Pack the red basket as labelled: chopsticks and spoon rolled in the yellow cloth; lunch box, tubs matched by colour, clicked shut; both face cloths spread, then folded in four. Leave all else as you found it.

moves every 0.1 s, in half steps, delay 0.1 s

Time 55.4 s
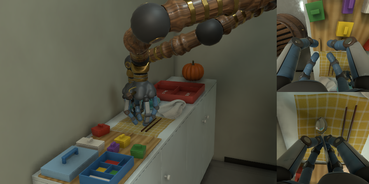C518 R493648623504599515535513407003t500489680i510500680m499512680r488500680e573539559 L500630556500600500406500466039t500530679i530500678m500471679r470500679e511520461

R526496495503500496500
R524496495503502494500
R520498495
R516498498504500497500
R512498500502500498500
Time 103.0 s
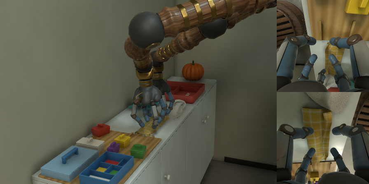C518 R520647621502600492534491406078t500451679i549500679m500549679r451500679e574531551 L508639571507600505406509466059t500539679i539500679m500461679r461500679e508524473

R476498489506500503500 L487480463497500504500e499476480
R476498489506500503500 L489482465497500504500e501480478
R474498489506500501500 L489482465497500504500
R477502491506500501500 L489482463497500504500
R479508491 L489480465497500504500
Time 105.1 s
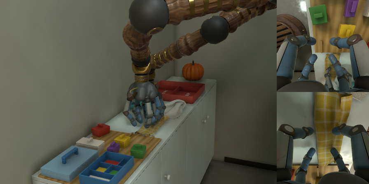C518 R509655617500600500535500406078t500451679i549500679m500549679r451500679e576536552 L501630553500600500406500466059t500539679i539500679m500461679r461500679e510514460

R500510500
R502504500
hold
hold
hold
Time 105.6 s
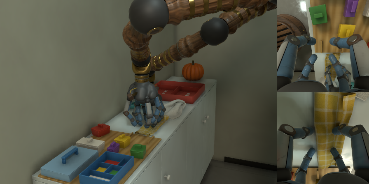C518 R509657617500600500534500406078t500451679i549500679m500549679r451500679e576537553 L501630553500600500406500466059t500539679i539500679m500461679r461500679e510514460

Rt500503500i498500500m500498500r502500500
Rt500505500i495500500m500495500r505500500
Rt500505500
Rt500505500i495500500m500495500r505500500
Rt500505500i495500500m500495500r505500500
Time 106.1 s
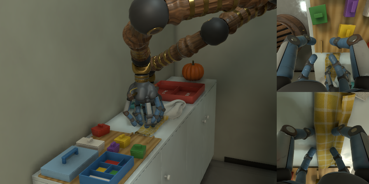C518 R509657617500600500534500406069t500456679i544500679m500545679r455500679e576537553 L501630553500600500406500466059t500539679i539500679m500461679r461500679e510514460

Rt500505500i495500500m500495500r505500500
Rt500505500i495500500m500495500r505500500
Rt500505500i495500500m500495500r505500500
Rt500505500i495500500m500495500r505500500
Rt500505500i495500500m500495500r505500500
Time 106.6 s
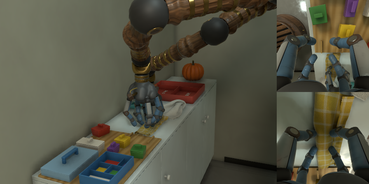C518 R509657617500600500534500406054t500464679i538500679m500537679r463500679e576537553 L501630553500600500406500466059t500539679i539500679m500461679r461500679e510514460

Rt500505500i495500500m500495500r505500500
Rt500505500i495500500m500495500r505500500
Rt500505500i494500500m500495500r505500500
Rt500505500i494500500m500494500r505500500
Rt500505500i494500500m500494500r505500500
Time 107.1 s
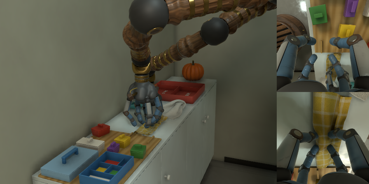C518 R509657617500600500534500406039t500472679i532500680m500531679r470500679e576537553 L501630553500600500406500466059t500539679i539500679m500461679r461500679e510514460

Rt500506500i493500499m500494500r505500500
Rt500506500i493500499m500494500r506500500
Rt500506499i493500499m500494499r506500499
Rt500506499i493499499m500493499r506500499
Rt500506499i494499499m500493499r506500499
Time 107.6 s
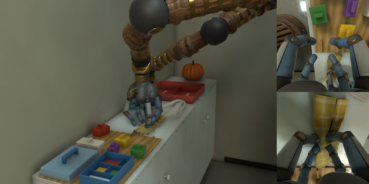C518 R509657617500600500534500406024t500480679i524501680m500524680r476499679e576537553 L501630553500600500406500466059t500539679i539500679m500461679r461500679e510514460

Rt500505500i494500499m500494499r506501499
Rt500504500i494500499m499493499r500501499
Rt500499500i494500500m499493499
Ri494500499m499494499
Ri493500499m499493499
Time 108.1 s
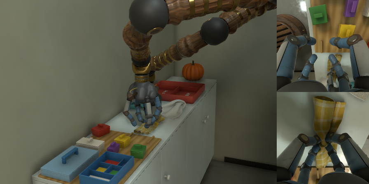C518 R509656617500600500534500406013t500484679i518500680m501517680r477498679e576537553 L501630553500600500406500466059t500539679i539500679m500461679r461500679e510514460

Ri493500499m499493499r501502500
Ri493500499m499493499
Ri495500499m499498499
Rt500505498i492500496m499492496r507502497
Rt500508497i488500493m499487493r512502495
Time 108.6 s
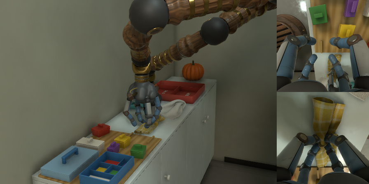C518 R509656617500600500534500406013t500482679i514500681m501514681r475498680e576537553 L501630553500600500406500466059t500539679i539500679m500461679r461500679e510514460

R504502499t500510495i485500491m500484491r515502493
Ri485500491m500484491
R504504499t500506497i487500493m500487493r508503496
Rt500507497i486500492m500485492r508503496
Rt500507496i485500491m500484491
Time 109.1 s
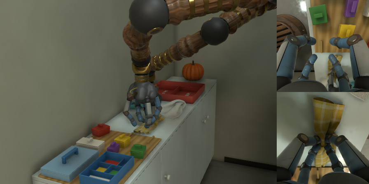C518 R509656617500600500534500406008t500486678i513500680m500513680r482497677e576537553 L501630553500600500406500466059t500539679i539500679m500461679r461500679e510514460

hold
R504504499
hold
Rr508504496
R504504501
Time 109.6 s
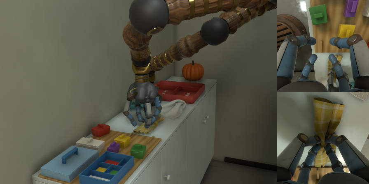C518 R509657617500600500534500406008t500486678i513501680m500513680r482496677e576537553 L501630553500600500406500466059t500539679i539500679m500461679r461500679e510514460

hold
hold
R504504499
hold
hold
hold
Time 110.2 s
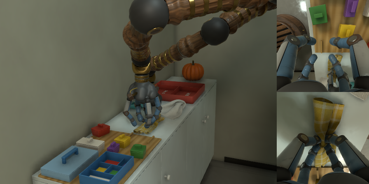C518 R509657617500600500534500406008t500486678i513501680m500513680r483496676e576537553 L501630553500600500406500466059t500539679i539500679m500461679r461500679e510514460

hold
hold
hold
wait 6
R504502501
R504500501
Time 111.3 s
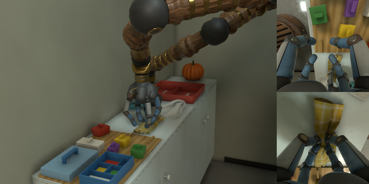C518 R509657617500600500534500406008t500486678i513501680m500513680r483496676e576537553 L501630553500600500406500466059t500539679i539500679m500461679r461500679e510514460

R504496501
R504490499
R504486499t500506497i487499493m500486492r505503497
R502484502t500503499i491499496m501490495r501503500
R502484502t500502499i492500496m501491495r499502500
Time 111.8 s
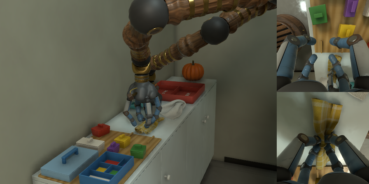C518 R509655617500600500534500406007t500486678i513500680m499513680r484498676e576536552 L501630553500600500406500466059t500539679i539500679m500461679r461500679e510514460

R502484502m501491496
R504484501r500502500
R504486501t500504498i491500495m501490495r502502499
R502486500t500505498i489500494m501489494r504502499
R502488500i488500493m501488493r505502498
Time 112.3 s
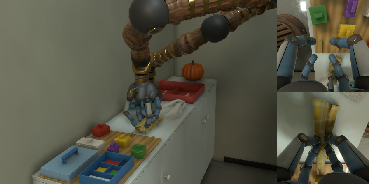C518 R509651617500600500535500406008t500485678i513500680m499513680r482498676e576534550 L501630553500600500406500466059t500539679i539500679m500461679r461500679e510514460

R502490502t500506497i487500493m501487493r506502498
R502492502t500507496i486500492m501485492r507502497
Ri485500491m501485491r507502496
Rt500507496
hold
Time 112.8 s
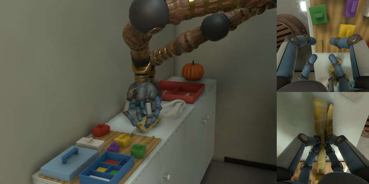C518 R509649617500600500534500406007t500486678i513500680m499512680r484498676e576533550 L501630553500600500406500466059t500539679i539500679m500461679r461500679e510514460

Ri485500492r506502497
hold
hold
R504492501e502506502
R506482499
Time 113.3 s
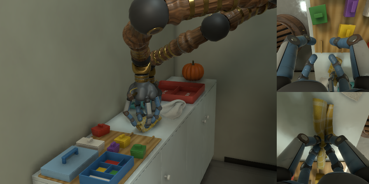C518 R509649617500600500534500406007t500486678i513500680m499513680r484498676e576533550 L501630553500600500406500466059t500539679i539500679m500461679r461500679e510514460

R506478499
R506476497
R506476499
R506476499
R506476499
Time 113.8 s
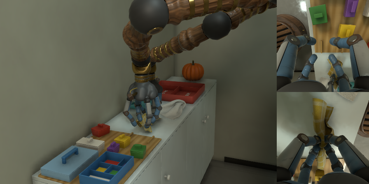C518 R510644616500600500534500406007t500486678i513500680m499513680r484498676e576530547 L501630553500600500406500466059t500539679i539500679m500461679r461500679e510514460

R506478499
R506484499
hold
hold
hold
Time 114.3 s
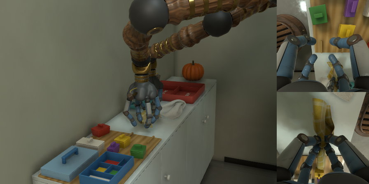C518 R511640616500600500534500406007t500486678i513500680m499513680r484498676e577528546 L501630553500600500406500466059t500539679i539500679m500461679r461500679e510514460

R502498502
hold
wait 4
R502494502 L498498500
R504492503 L492498501
R504488503 L484498502
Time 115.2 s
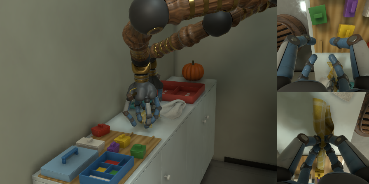C518 R511639616500600500534500406007t500486678i513500680m499513680r484498676e577528546 L500630553500600500406500466059t500539679i539500679m500461679r461500679e510514460

R505486505 L480498503
R505484505 L476498501
R507484507 L474498501
R507482507 L474498501e495494511
R507482507 L474498503e495496511
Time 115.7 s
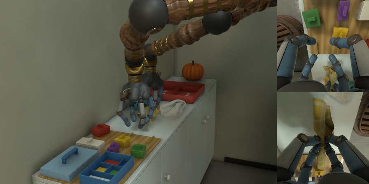C518 R512636618500600500534500406007t500486678i513500680m499513680r484498676e576526545 L493630553500600500406500466059t500539679i539500679m500461679r461500679e509513462

R505484505 L474496503
R505484507 L476498501
R507484507 L476498501
R507488505 L482498502
R504490503 L488498502
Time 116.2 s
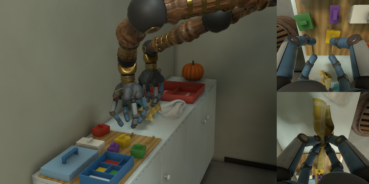C518 R513632619500600500534500406007t500486678i513500680m499513680r484498676e576524545 L486630554500600500406500466059t500539679i539500679m500461679r461500679e509513463

R504492501 L492498501
hold
hold
R502498502
hold
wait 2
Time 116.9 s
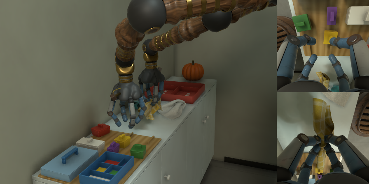C518 R513631619500600500534500406007t500486678i513500680m499513680r484498676e576523545 L484630554500600500406500466059t500539679i539500679m500461679r461500679e509513464

hold
R508498513500504500500
R512496527500508500500
R518494542500510500500
R521494554500512500500
R524494563500514500500
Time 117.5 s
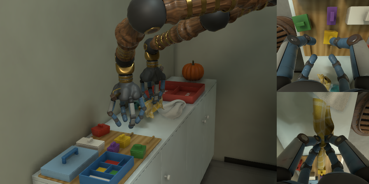C518 R516631628500600500528500404007t500486678i513500680m499513680r484498676e573523549 L484630554500600500406500466059t500539679i539500679m500461679r461500679e509513464

R525492565500516500500
R525492567500516502500
R525492567500516502500e481508541
R525492565500516500500
R525492567500516500500
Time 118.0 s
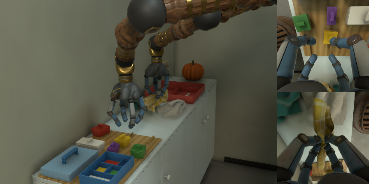C518 R522629646500600500513500401007t500486678i513500680m499513680r484498676e568523559 L484630554500600500406500466059t500539679i539500679m500461679r461500679e509513464

R525492567502518500500
R525492567502518500500
R527492567500516500500
R527492567500516500500
R525492567500516500500
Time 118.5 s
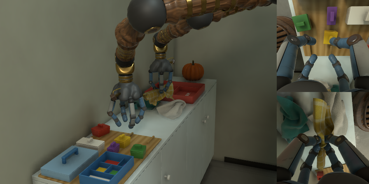C518 R528627664500600500497500400007t500486678i513500680m499512680r484498676e563523571 L484630554500600500406500466059t500539679i539500679m500461679r461500679e509513463

R525492565500516500500
R525492565500516500500e487508554
R525494565502516500500
R525494567502516500500
R525492567500516502500
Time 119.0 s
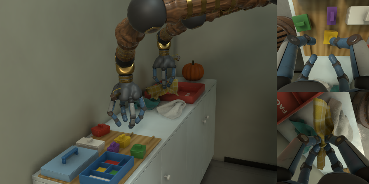C518 R535626682500600500481500402007t500486678i513501680m499512680r484498676e559523585 L484630554500600500406500466059t500539679i539500679m500461679r461500679e509513463

R527494567502518502500
R529496565504520501500
R529496565504520501500
R529496565506520501500
R529498565508520499500
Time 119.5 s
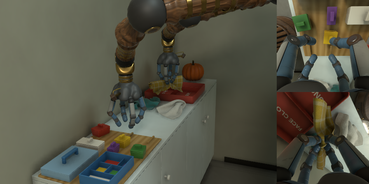C518 R542625700500600503464503407007t500486678i513501680m499512680r484498676e557523599 L484630554500600500406500466059t500539679i539500679m500461679r461500679e509513463

R528500563508522499500
R530500563506522501500
R531498565506522501500e504516548
R531498567508522501500
R531500565508522501500
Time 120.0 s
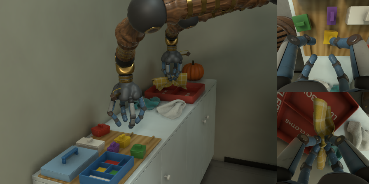C518 R549625718501600509445508417007t500486678i513501680m499512680r484498676e558526611 L484630554500600500406500466059t500539679i539500679m500461679r461500679e509513463

R528498563508522501500
R528498563508522501500
R529498565508522501500
R529500565506522501500
R531500565506522501500
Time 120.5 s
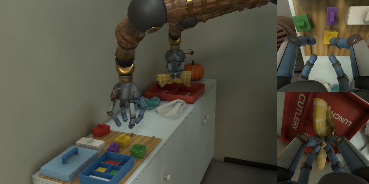C518 R556625735503599515429513431007t500486678i513501680m499512680r484498676e560527624 L484630554500600500406500466059t500539679i539500679m500461679r461500679e509513463

R531498565508522501500
R528498563508522501500
R528498563508522501500
R529498565508520501500
R528498563508520501500
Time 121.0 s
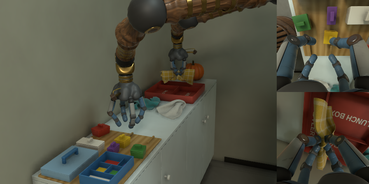C518 R564625753507598520416517448007t500486678i513501680m499512680r484498676e564529638 L484630554500600500406500466059t500539679i539500679m500461679r461500679e509513463

R528498563508522501500 L502498500
R528498563508522501500
R528500563510518499500
R530504561512516498500
R530508561516512496500
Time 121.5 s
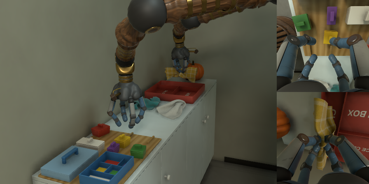C518 R572626771512596526408521466007t500486678i513501680m499512680r484498676e570531651 L484630554500600500406500466059t500539679i539500679m500461679r461500679e509513463

R528512559519506493500
R525526551519502493500
R522538542519500493500
R513546524515498494500
R505544507510498497500
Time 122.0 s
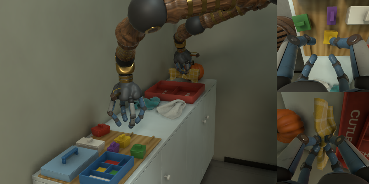C518 R578634784519590540409532472007t500486678i513501680m499512680r484498676e576541656 L484630554500600500406500466059t500539679i539500679m500461679r461500679e509513463

R502536498506500499500
R501526496504500499500
R501512496t500505498i489499494m501489494r503502499
Rt500502499i492499496m501492496r500502500
hold
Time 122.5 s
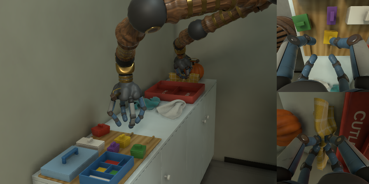C518 R578641784520588542409533473007t500486678i513501680m499512680r484498676e578545656 L484630554500600500406500466059t500539679i539500679m500461679r461500679e509513463

hold
hold
hold
R502496498
hold
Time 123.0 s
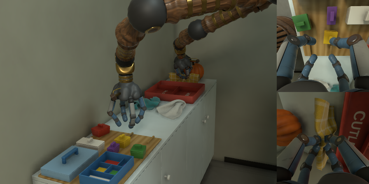C518 R578640784520588542409533473007t500486678i513501680m499512680r483498677e578545656 L484630554500600500406500466059t500539679i539500679m500461679r461500679e509513463

hold
hold
hold
hold
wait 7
R499500496
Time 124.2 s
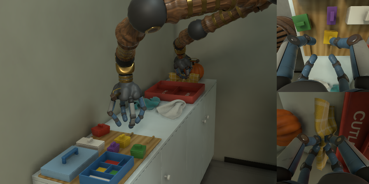C518 R578640784520588542409533473007t500486678i513501680m499512680r483498677e578545655 L484630554500600500406500466059t500539679i539500679m500461679r461500679e509513463

R499502492
R498504488
R496504484
R496504482
R493502481
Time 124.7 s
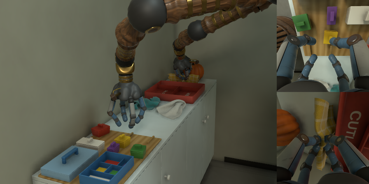C518 R576642781520588542409533473007t500486678i513501680m499512680r483498677e577546653 L484630554500600500406500466059t500539679i539500679m500461679r461500679e509513463

R493500481t500504498i490499495m501490495r502502499
R493498481i489499494m501489494r504502498
R493498481t500505497i488499493m501488493r505502498
R493498481t500506497i487499493m501487493
R493498481t500507497i486499492m501486492r507502497
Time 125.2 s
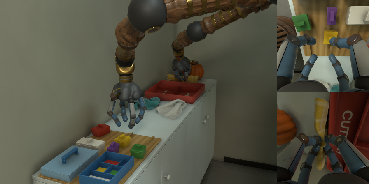C518 R574642776520588543409533473007t500486678i513501680m499512680r483497677e575547648 L484630554500600500406500466059t500539679i539500679m500461679r461500679e509513463

R493500481t500507496i485499491m501485491
R494498483
R496498484t500507496e503510492
R496498488i485499492
R499500492
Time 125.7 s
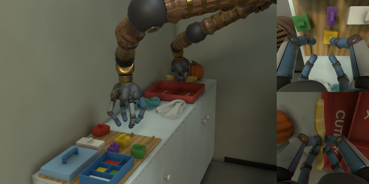C518 R572642772520588543409533473006t500486678i513501680m499512680r484497676e574548643 L484630554500600500406500466059t500539679i539500679m500461679r461500679e509513463

hold
R504498497t500505498i489499494m501489494r503503498
Rt500503499i492499496m501492496r500503500
hold
hold
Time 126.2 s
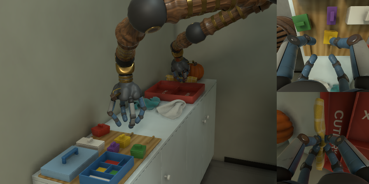C518 R572642771520588542409533473007t500486678i513501680m499512680r483498677e574548643 L484630554500600500406500466059t500539679i539500679m500461679r461500679e509513463

hold
hold
hold
R502500498
R499500496498500500500
R499502492
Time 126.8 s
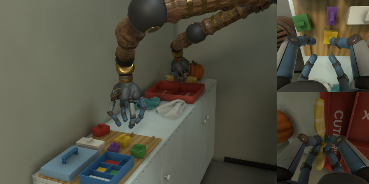C518 R571643771520589542409533473007t500486678i513501680m499512680r483498677e574548643 L484630554500600500406500466059t500539679i539500679m500461679r461500679e509513463

R499502492496500503500
R499504490494500503500
R499502492494500503500
R497504492494500503500
R499506492494500503500
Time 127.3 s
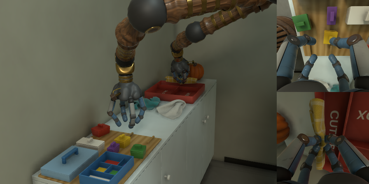C518 R570644769518591538409530472007t500486678i513501680m499513680r483498677e573547644 L484630554500600500406500466059t500539679i539500679m500461679r461500679e509513463

R499506494494500503500
R499508496492500503500
R501508496493500505500
R504508497493500505500
R502508498492500503500
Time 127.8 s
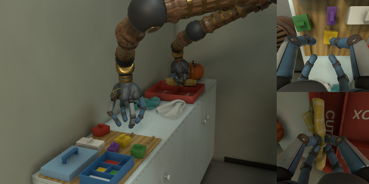C518 R570647768515594532408525470007t500486678i513501680m499513680r483498677e574545648 L484630554500600500406500466059t500539679i539500679m500461679r461500679e509513463

R499508496490500503500
R502508498491500505500
R504508497491500505500
R501510496491500505500
R502508498489500506500
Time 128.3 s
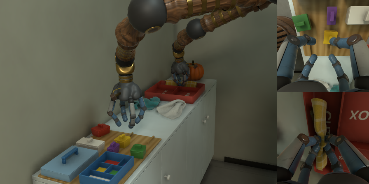C518 R570650767511596524407519468007t500486679i513501680m499513680r483498677e576544653 L484630554500600500406500466059t500539679i539500679m500461679r461500679e509513463

R502508498489500506500
R502508500489500506500i491499495m501490495r502502499
R502508498491500505500m501491495
R502506498491500505500
R499506496491500505500
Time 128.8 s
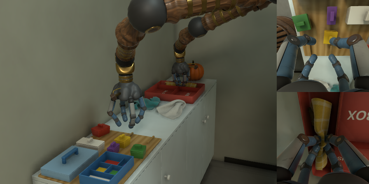C518 R569653766507599514406511467007t500486679i513501680m499512680r483498677e580542661 L484630554500600500406500466059t500539679i539500679m500461679r461500679e509513463

R502504498493500505500
R502502498494500503500
R502502498496500503500
hold
Rr501502500
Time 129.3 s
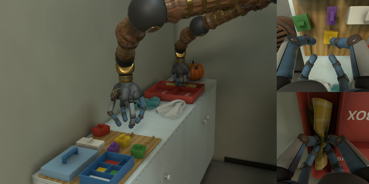C518 R569654766504599509406507466007t500486678i513501680m499512680r483498677e582542665 L484630554500600500406500466059t500539679i539500679m500461679r461500679e509513463

Rt500504498i490499495m501490495r502502499
Rt500503499i491499496m501491496r501502500
hold
Rt500503498
Rt500504498r502502499
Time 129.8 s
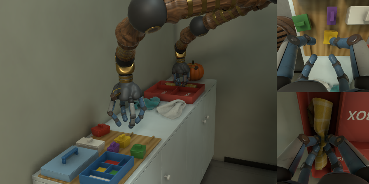C518 R569654766504599509406507466007t500486679i513501681m499512681r483498677e582542665 L484630554500600500406500466059t500539679i539500679m500461679r461500679e509513463

hold
hold
R504496499498500500500
R504494499496500501500t500501499i494499496m501494496r501502500
R502494502496500503500t500496500i502499498m501503498r497502501
